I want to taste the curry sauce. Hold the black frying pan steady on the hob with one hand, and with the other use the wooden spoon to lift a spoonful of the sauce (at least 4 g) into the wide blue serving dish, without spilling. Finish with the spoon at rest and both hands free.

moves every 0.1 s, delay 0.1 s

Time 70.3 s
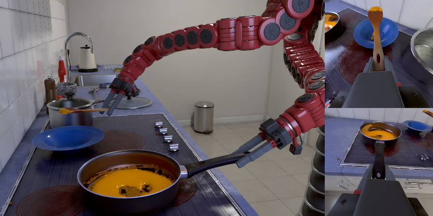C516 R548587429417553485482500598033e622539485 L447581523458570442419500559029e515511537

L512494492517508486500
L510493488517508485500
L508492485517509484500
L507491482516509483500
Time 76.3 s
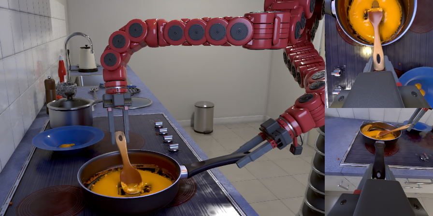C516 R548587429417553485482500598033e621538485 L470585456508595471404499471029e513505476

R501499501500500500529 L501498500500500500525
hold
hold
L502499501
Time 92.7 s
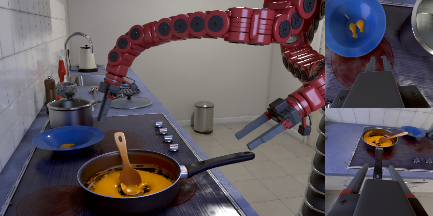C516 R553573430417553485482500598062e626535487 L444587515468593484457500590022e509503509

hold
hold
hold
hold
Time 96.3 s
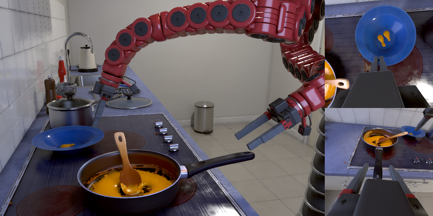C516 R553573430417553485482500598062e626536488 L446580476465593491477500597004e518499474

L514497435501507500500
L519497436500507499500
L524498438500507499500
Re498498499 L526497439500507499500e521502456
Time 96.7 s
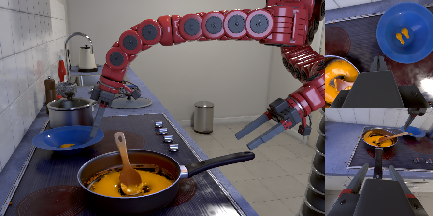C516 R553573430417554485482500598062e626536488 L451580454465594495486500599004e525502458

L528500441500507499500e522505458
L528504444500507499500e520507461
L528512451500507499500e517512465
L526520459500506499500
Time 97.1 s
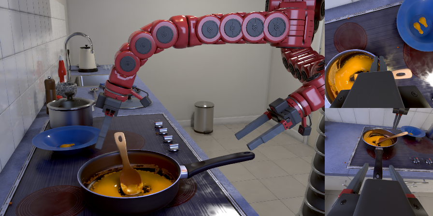C516 R553573430417553485482500598062e626537488 L460581434466594498494501600004e532504445

L520528471500505499500
L514535484500504499500
L506531493
L503524499
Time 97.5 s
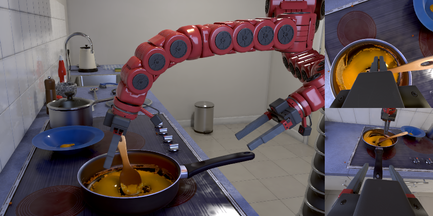C516 R553573430417553485482500598062e626536488 L466591424467594500501500600004e534511439

L502514501
hold
hold
hold
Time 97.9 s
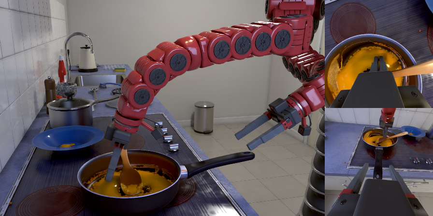C516 R553573430417553485482500598062e626536488 L467596424467595500501500600004e533513439

hold
hold
hold
L501498501500501500500
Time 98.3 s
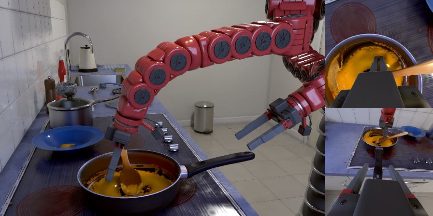C516 R553573430417553485482500598062e626535488 L467596424467595500501500600004e533513439

hold
L500499501
hold
hold
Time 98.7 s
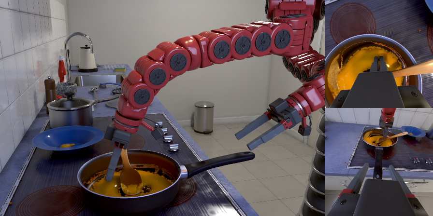C516 R553573430417553485482500598062e626535488 L466596424468595500502500600004e533513439

L502498500
hold
hold
hold
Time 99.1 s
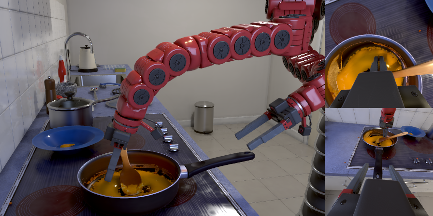C516 R553573430417553485482500598062e626535488 L466596424468595500501500600004e533513439

hold
hold
hold
hold
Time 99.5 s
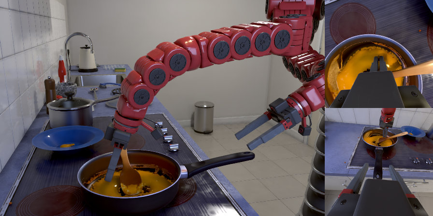C516 R553573430417553485482500598062e626535488 L466596424468595500501500600004e533513439

hold
hold
hold
hold
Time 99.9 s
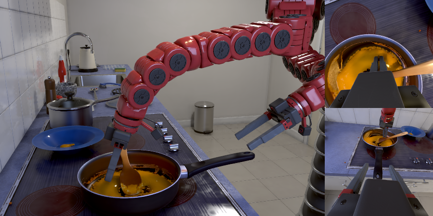C516 R553573430417553485482500598062e626535488 L467596424468595500501500600004e533513439

hold
hold
hold
hold
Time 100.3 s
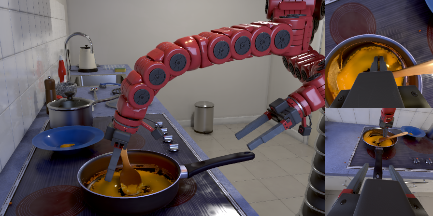C516 R553573430417553485482500598062e626535488 L467596424468595500501500600004e533513439

hold
hold
hold
hold
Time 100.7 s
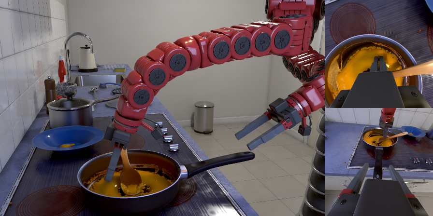C516 R553573430417553485482500598062e626535488 L466596424468595500501500600004e533513439

hold
hold
hold
hold
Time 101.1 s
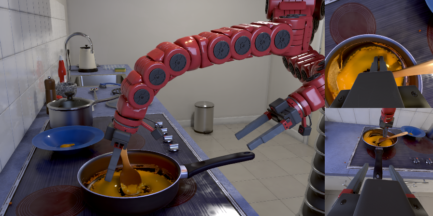C516 R553573430417553485482500598062e626535488 L466596424468595500501500600004e533513439

hold
hold
hold
hold
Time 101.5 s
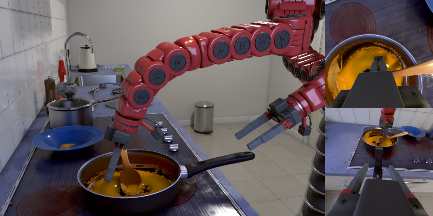C516 R553573430417553485482500598062e626535488 L466596424468595500501500600004e533513439

hold
hold
hold
hold
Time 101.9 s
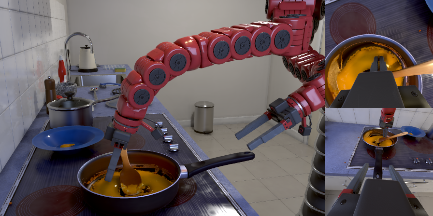C516 R553573430417553485482500598062e626535488 L466596424468595500501500600004e533513439

hold
hold
hold
hold
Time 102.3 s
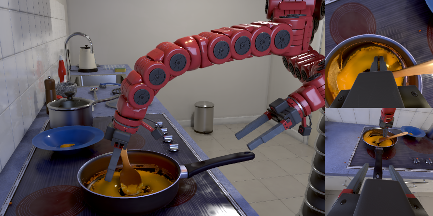C516 R553573430417553485482500598062e626535488 L466596424468595500501500600004e533513439

hold
hold
hold
hold
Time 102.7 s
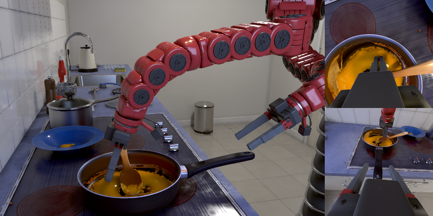C516 R553573430417553485482500598062e626535488 L466596424468595500501500600004e533513439

hold
hold
L501498501500500500518
hold
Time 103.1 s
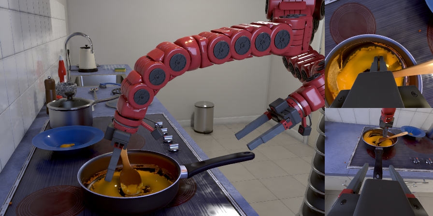C516 R553573430417553485482500598062e626535488 L467596424468595500501500600004e533513439

hold
hold
hold
L502492501
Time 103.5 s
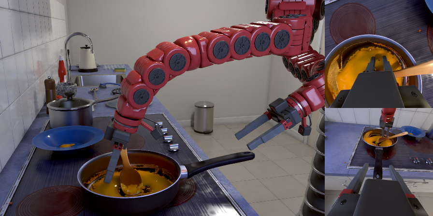C516 R553573430417553485482500598062e626535488 L466596424468595500501500600022e533513439

L501484502500502500500
L499472507500505500500
L495462514500509500500
L489461527500512500500
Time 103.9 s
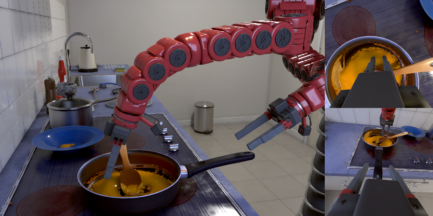C516 R553573430417553485482500598062e626535488 L466591425468595501505500600022e534509440

L481466538500516499500
L477480550501518499500
L475492555501520499500
L477504554501521500500
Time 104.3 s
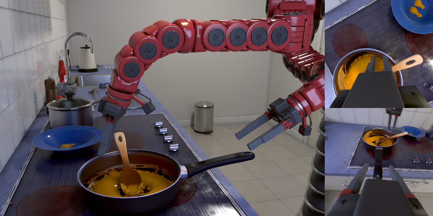C516 R553573430417553485483500598062e626535488 L460581438469595507522500597022e528506446

L478513552500522501500
L483516543500519501500
L488513532500514501500
L494506518500508501500
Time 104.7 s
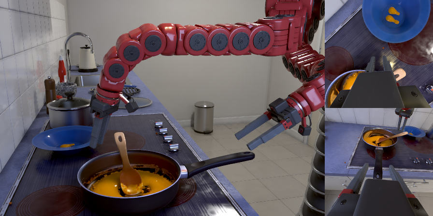C516 R553573430417554485482500598062e626535488 L452585454472595514545500589022e520511454

hold
L501499503
hold
hold
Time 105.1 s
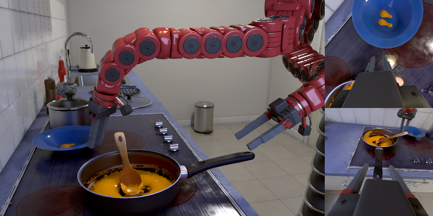C516 R553573430417553485482500598062e626535488 L451587457472595516549500587022e519511455

hold
hold
hold
hold
